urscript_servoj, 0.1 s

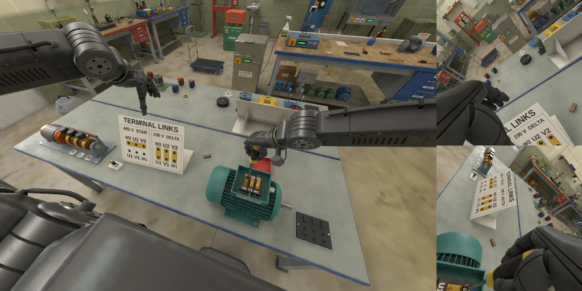R joints 119 26 -125 118 80 -28 33, 444 10 401, 3 -4 -100, 44 90 -2, 22, tips 13 21 104, 17 53 105, 4 59 104, -10 51 102, -23 53 92. L joints 7 109 4 124 84 -64 53, 443 371 527, 0 0 -100, -98 -21 0, 81, tips 13 10 103, 18 -89 104, 3 -90 105, -11 -90 102, -24 -88 86. Torso joints 936. Base. Camera 125 28 802, 61 21 -77, 33 -94 0
servoj([2.0719, 0.4570, -2.1893, 2.0528, 1.4044, -0.4878, 0.5790]) # right
rq_move(185) # right
set_thumb([0.013, 0.021, 0.104]) # right
set_index([0.017, 0.053, 0.105]) # right
set_middle([0.004, 0.059, 0.104]) # right
set_ring([-0.010, 0.051, 0.102]) # right
set_little([-0.023, 0.053, 0.092]) # right
servoj([0.1295, 1.9094, 0.0648, 2.1712, 1.4599, -1.1099, 0.9207]) # left
rq_move(0) # left
set_thumb([0.013, 0.010, 0.103]) # left
set_index([0.018, -0.089, 0.104]) # left
set_middle([0.003, -0.090, 0.105]) # left
set_ring([-0.011, -0.090, 0.102]) # left
set_little([-0.024, -0.088, 0.086]) # left
set_torso([0.936])
set_base([0.000, 0.000, 0.0000])

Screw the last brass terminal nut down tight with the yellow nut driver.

servoj([2.0038, 0.3943, -2.0751, 2.1273, 1.0243, -0.9097, 1.4185]) # right
rq_move(231) # right
set_thumb([0.015, 0.045, 0.095]) # right
set_index([0.017, 0.037, 0.099]) # right
set_middle([0.004, 0.050, 0.101]) # right
set_ring([-0.010, 0.050, 0.102]) # right
servoj([0.1226, 1.9124, 0.0705, 2.1696, 1.4608, -1.1075, 0.9219]) # left
set_base([0.000, 0.000, 0.0001])
